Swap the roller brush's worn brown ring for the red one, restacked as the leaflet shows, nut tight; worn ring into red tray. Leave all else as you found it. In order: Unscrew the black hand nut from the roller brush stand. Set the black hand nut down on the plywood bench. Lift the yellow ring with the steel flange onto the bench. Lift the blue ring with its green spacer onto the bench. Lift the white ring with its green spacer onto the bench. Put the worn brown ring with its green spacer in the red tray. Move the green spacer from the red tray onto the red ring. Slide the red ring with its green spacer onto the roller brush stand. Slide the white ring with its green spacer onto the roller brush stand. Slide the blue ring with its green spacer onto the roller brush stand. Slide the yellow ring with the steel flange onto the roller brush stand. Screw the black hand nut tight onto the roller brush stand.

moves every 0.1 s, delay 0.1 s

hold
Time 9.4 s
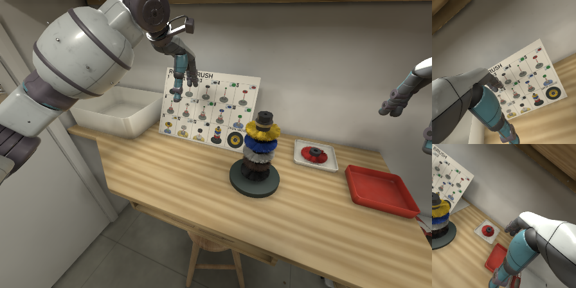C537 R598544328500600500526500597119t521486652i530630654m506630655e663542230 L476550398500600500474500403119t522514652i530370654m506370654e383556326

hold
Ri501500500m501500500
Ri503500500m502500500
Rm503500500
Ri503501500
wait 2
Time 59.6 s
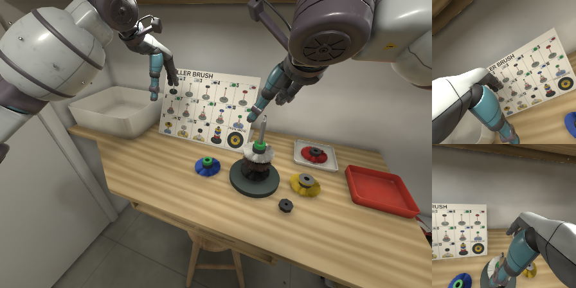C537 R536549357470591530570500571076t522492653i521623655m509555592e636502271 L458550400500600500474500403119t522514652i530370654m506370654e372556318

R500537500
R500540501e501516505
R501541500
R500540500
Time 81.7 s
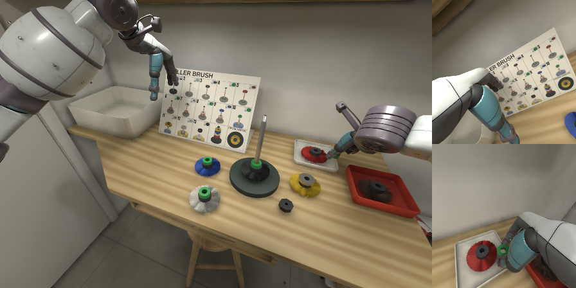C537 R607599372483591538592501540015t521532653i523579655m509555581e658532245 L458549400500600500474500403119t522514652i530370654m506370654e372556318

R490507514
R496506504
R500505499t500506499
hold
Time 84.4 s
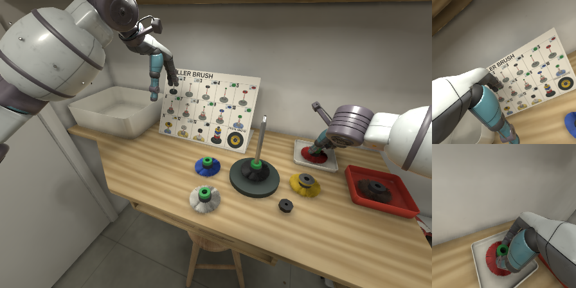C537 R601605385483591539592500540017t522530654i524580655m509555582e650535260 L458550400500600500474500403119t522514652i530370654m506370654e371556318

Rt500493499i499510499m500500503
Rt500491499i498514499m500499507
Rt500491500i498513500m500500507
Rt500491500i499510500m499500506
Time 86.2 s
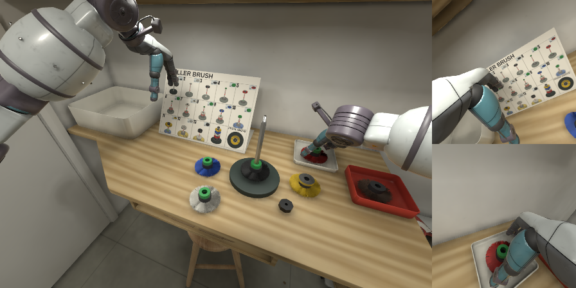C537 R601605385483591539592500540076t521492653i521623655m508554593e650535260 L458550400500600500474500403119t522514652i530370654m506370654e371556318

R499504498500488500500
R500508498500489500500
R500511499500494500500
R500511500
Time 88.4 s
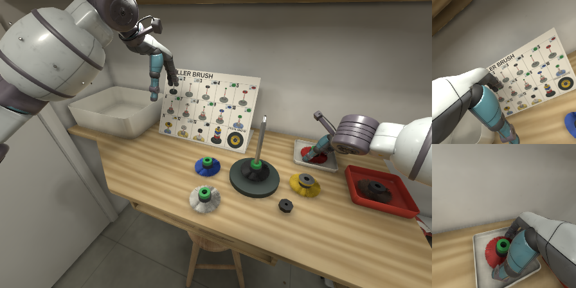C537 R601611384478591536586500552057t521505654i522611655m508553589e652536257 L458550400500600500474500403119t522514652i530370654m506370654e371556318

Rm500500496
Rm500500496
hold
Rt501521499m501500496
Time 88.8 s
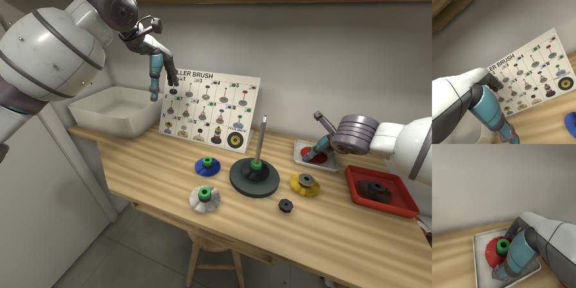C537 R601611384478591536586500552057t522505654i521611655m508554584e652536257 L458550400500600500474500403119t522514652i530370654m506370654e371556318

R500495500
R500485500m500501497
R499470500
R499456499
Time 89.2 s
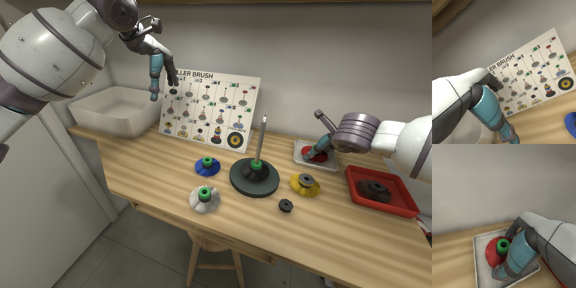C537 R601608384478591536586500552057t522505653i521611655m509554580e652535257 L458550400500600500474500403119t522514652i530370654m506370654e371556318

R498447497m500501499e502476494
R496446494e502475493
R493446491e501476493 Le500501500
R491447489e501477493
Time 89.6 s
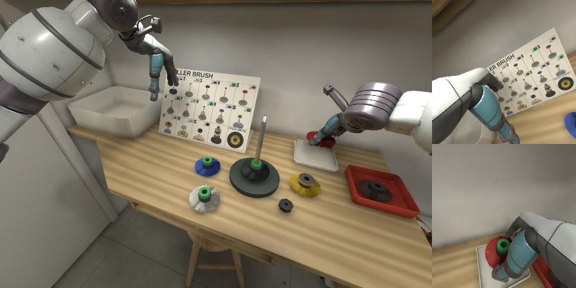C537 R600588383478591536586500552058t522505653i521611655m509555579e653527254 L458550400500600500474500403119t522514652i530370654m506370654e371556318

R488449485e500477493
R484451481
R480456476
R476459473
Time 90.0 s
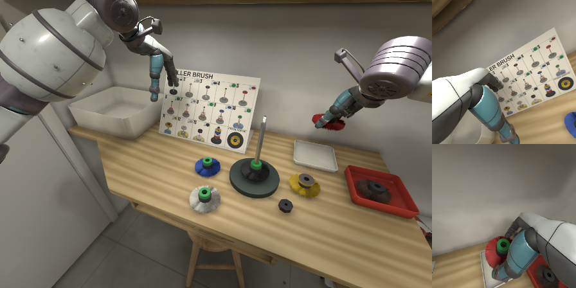C537 R595567377478590536586500552058t522505653i521611655m509556579e653518251 L458550400500600500474500403119t522514652i530370654m506370654e371556318

R470465471
R465471470e494481502
R460477472e491480507
R455483475e487481514
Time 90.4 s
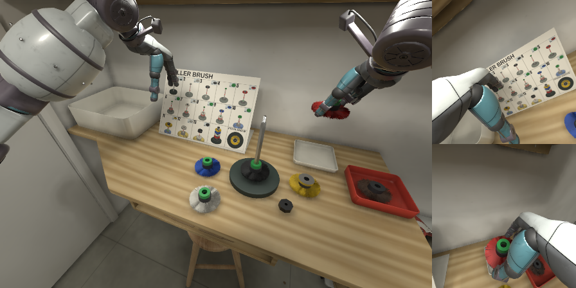C537 R583551365478590537586500551058t522505653i521611655m509556579e652510250 L458550400500600500474500403119t522514652i530370654m506370654e371556318

R450489481e482482523
R447494487e477483530
R445498493e472483535
R444501498
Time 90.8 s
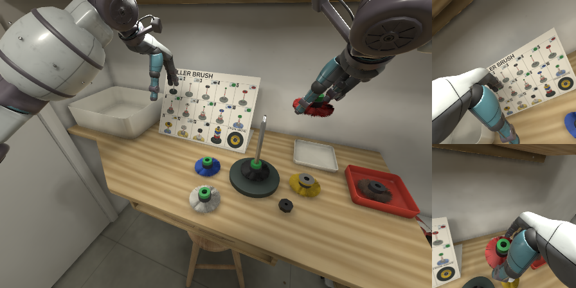C537 R563545356478590537586500551058t522505653i521611655m509556579e645503258 L458549400500600500474500403119t522514652i530370654m506370654e371556318

R447503502
R453504504
R465505503500499500500
R481506501
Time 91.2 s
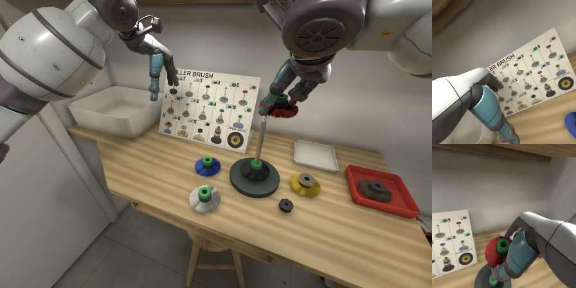C537 R541546356478591536586501552058t522505653i521611655m509556579e632498274 L458550400500600500474500403119t522514652i530370654m506370654e372556318

R493506500
hold
hold
hold
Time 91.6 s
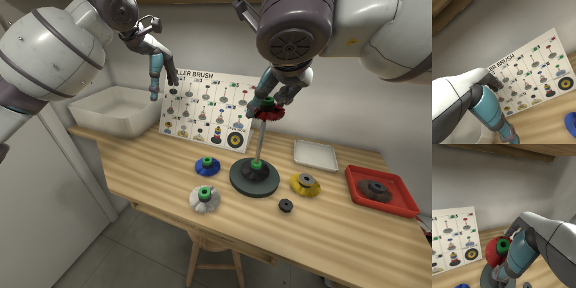C537 R535548357478591536585500552058t522505653i521611655m509556579e628498278 L458550400500600500474500403119t522514652i530370654m506370654e371556318

hold
R501504499
R501508499
R501511499
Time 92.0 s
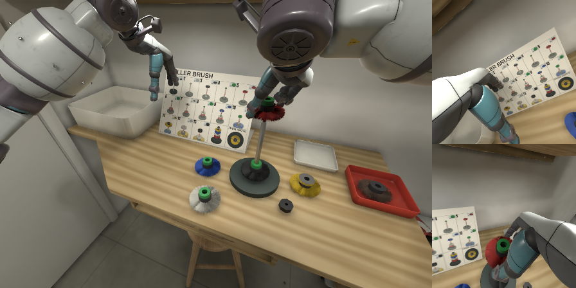C537 R535548357478591536585500552058t522505653i521611655m509556579e629499278 L458550400500600500474500403119t522514652i530370654m506370654e372556318

R501511500e499502501
R500511500
R500511500
R500510500
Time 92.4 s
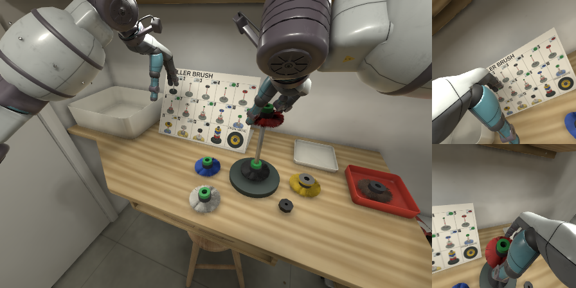C537 R536553356478591536585500552058t522505653i521611655m509556579e629500278 L458550400500600500474500403119t522514652i530370654m506370654e372556318

R500508500
hold
R500502500
hold
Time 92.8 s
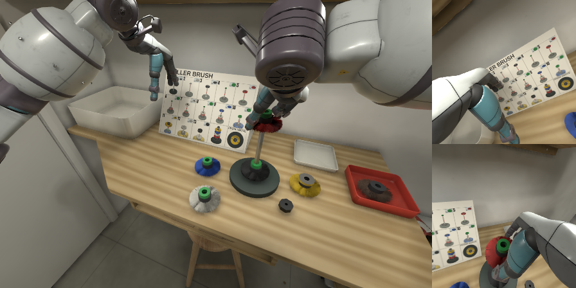C537 R535557356478591536585500552058t522505653i521611655m509556579e629502279 L458550400500600500474500403119t522514652i530370654m506370654e371556318

hold
R500509500
R500519500
R500530500
R500536500e500516506
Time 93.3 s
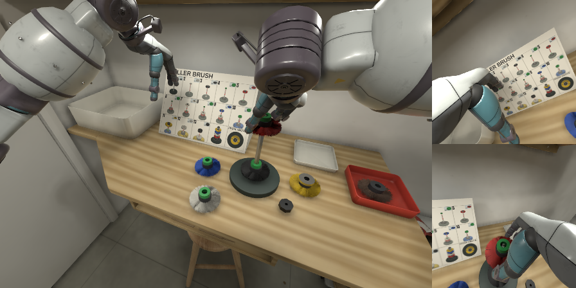C537 R536561356478591536585500552058t522505653i521611655m509556579e629504280 L458550400500600500474500403119t522514652i530370654m506370654e372556318

R500540500e499519507
R501540500e498519507
R501541500
R500538501
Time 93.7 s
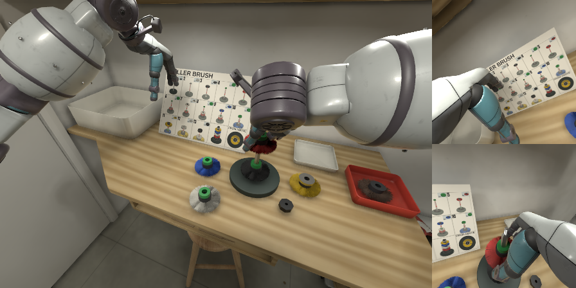C537 R536577356478591536585500552058t522505653i521611655m509556579e629512282 L458550400500600500474500403119t522514652i530370654m506370654e372556318

R500533500
R500524500
R500516500
R500511500
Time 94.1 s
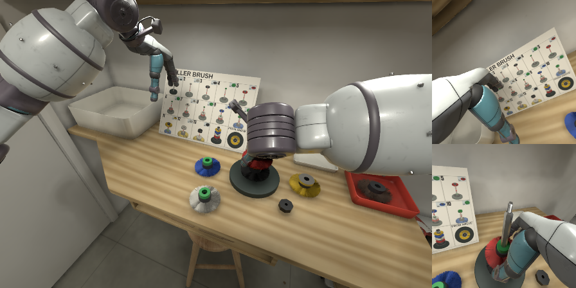C537 R536591356478591536585500552058t521505653i521611655m509556579e629520285 L458550400500600500474500403119t522514652i530370654m506370654e371556318

hold
hold
hold
R500501501t501516500i501484500
Rt500505500i500495500
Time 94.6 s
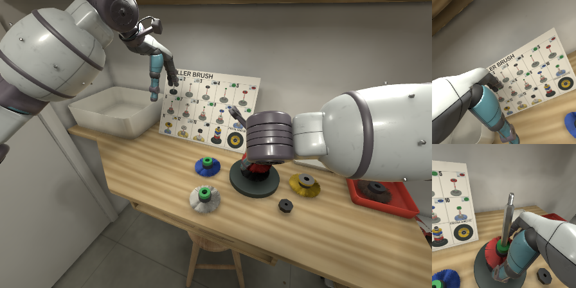C537 R536593356478591536585500552058t522505653i521611655m509556579e629522285 L458550400500600500474500403119t522514652i530370654m506370654e371556318

Rt500499500i500501500
R500500500
Ri500501500
R500498500t500500501i500501500
R500490500t500498500i500503500
R500479500t500492500i500507500m500499504e500485497
R500467500t500489500i500509500m500498508
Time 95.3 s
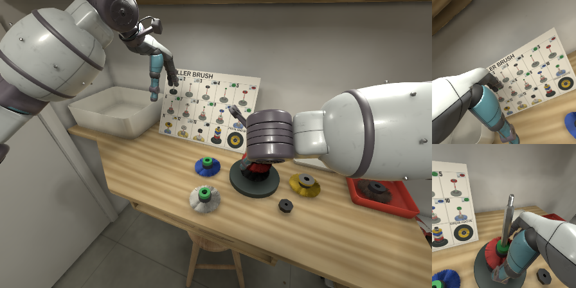C537 R536592356478591536585500552063t522502654i521614655m509556579e629521285 L458550400500600500474500403119t522514652i530370654m506370654e371556318

R500459500t500492500m500498509
R500455500t500498500m500500508
R500455500m500501506
R500455500m500501504e499475492
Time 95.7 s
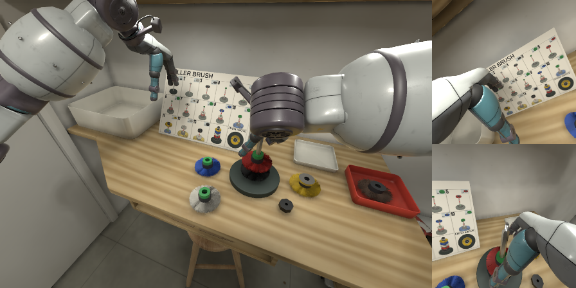C537 R536575356478591536585500552076t521492653i521623655m509553588e629512282 L458550400500600500474500403119t522514652i530370654m506370654e372556318

R500455500e497473492
R500456500m500500501
R499458499
R494467496
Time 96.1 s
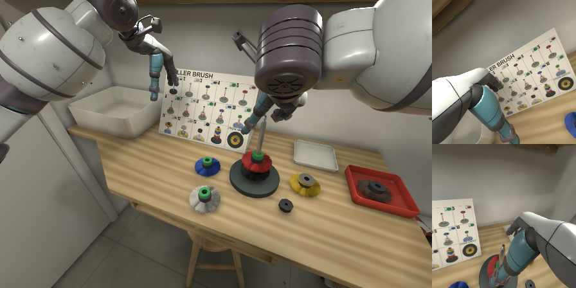C537 R536559356478591536585500552075t522493653i521623655m509554592e629501279 L458550400500600500474500403119t522514652i530370654m506370654e372556318

R485476492
R471488485500499499500
R459496479500497499500
R453504476500496500500e470489520
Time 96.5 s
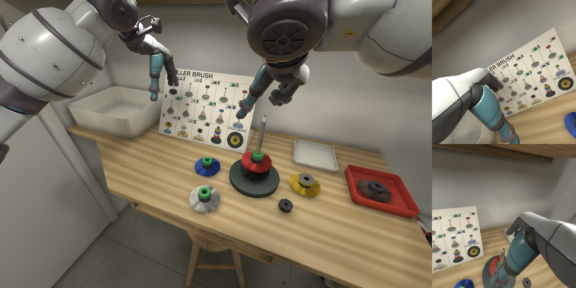C537 R529546353477591536585500553075t522493653i521623655m509554592e624495280 L458550400500600500474500403119t522514652i530370654m506370654e371556318

R453512476500495500500
R457521478500494500500
R461530480500494500500
R468539483499493500500
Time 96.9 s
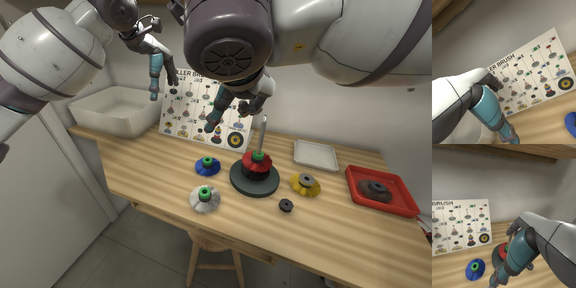C537 R510550343476591535581500558075t522493653i521623655m509554592e612493289 L458549400500600500474500403119t522514652i530370654m506370654e372556318

R474545486499493500500
R480550490500493501500e486523517
R485552492500494501500
R490553495500495500500
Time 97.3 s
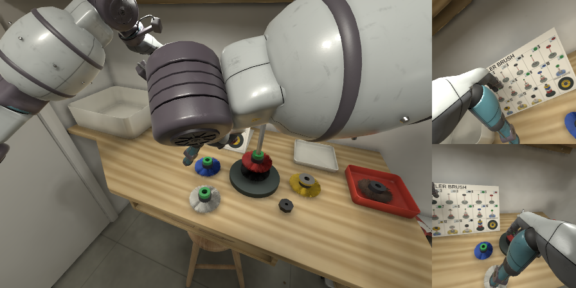C537 R498568337473591532575500566075t522493653i521623655m509554592e603501298 L458550400500600500474500403119t522514652i530370654m506370654e372556318

R493553497500496500500
R496549498500497501500
R498542498500498501500
R500529499
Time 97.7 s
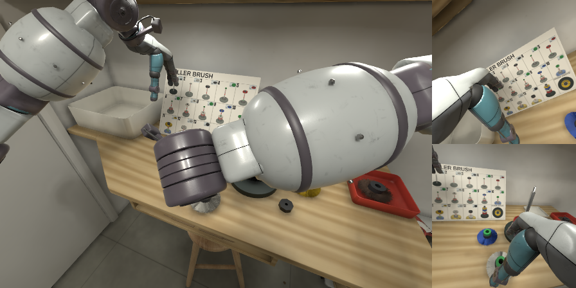C537 R494590335470591530571500570075t522493653i521623655m509554592e600514304 L458550400500600500474500403119t522514652i530370654m506370654e372556318

R500516500
R500507500
hold
hold
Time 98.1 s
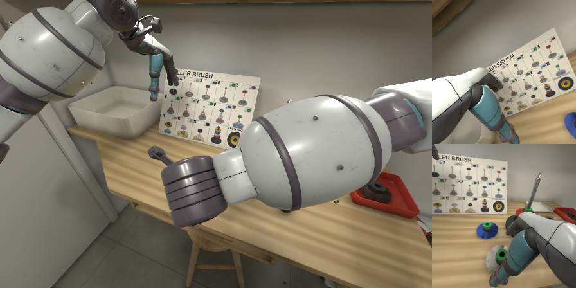C537 R494599335470591530571500571075t522493653i521623655m509554592e599520305 L458550400500600500474500403119t522514652i530370654m506370654e372556318

hold
R500509500e499502501
R499519499
R499525499
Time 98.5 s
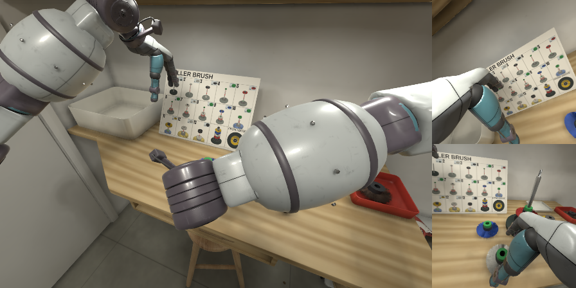C537 R494603335470590530571500571075t522493653i521623655m509554592e599521305 L458551401500600500474500403119t522514652i530370654m506370654e371557318

R500525499
R501519500
R500512500
R500506500
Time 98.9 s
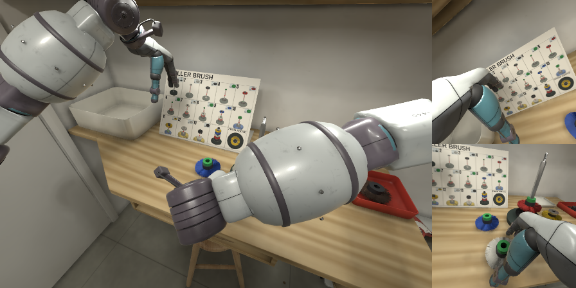C537 R494612334470591530571500571075t522493653i521623655m509554592e597527307 L458551401500600500474500403119t522514652i530370654m506370654e371556317

hold
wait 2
Rt500503500i500497500
Rt500506500i500494500
Rt500509500i500492500
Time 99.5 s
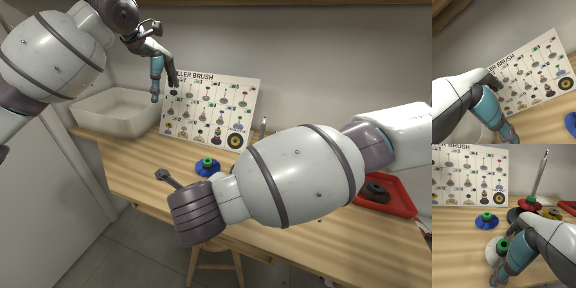C537 R494613335470591530571500571074t522494654i521622655m509554592e597529307 L458551401500600500474500403119t522514652i530370654m506370654e371556318

Rt500510500i500491500
Rt499511500i500490500
Rt499502500i500499500
Rt500509501i501493501m500500498
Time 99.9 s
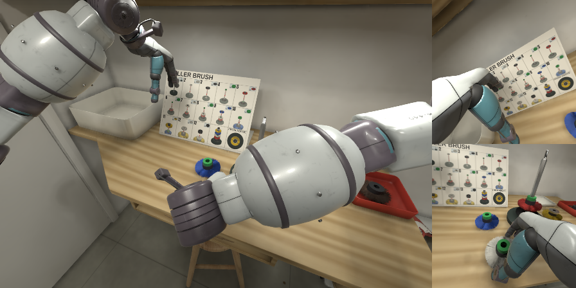C537 R494613335470591530571500571060t522503653i521612655m509554592e597529307 L458551401500600500474500403119t522514652i530370654m506370654e371556318

Rt500517501i501484501m500499496
Rt500521500i501480500
Rt500521500i502480500m500500496
Rm500500496
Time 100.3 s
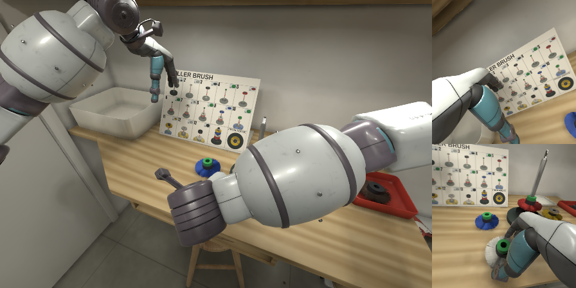C537 R494613335470591530571500571057t522504654i521610655m509553589e597529307 L458551401500600500474500403119t522514652i530370654m506370654e371556318

Rt500522500m500500496
Rm500500496
hold
Rm500500496
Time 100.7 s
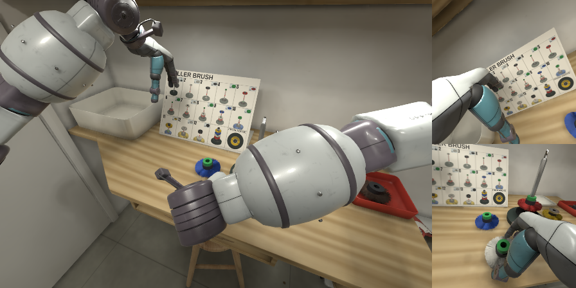C537 R494613335470591530571500571057t522504654i522610655m509554584e597529307 L458551401500600500474500403119t522514652i530370654m506370654e371556318

R500495500
R500484500
R500470501i501480500m500501498
R501456501
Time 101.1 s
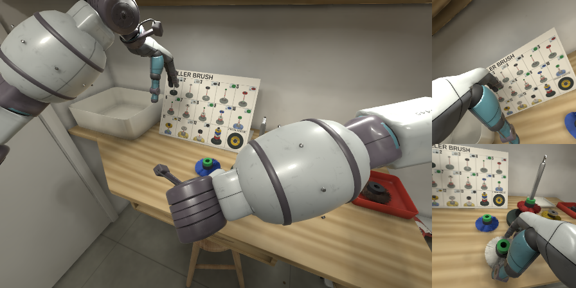C537 R494608334470591530571500571057t522504654i522610655m509554580e598527307 L458551401500600500474500403119t522514652i530370654m506370654e371556317

R502447501
R504445501e510463488 Le500500500
R506446503e513462485
R508446505
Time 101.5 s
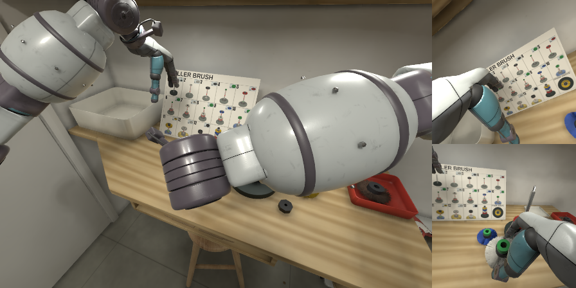C537 R495587335470590530571500571058t522504654i522610655m509555579e601514303 L458551401500600500474500403119t522514652i530370654m506370654e371556318

R511446506
R515446508
R520450510
R525454514e526478474
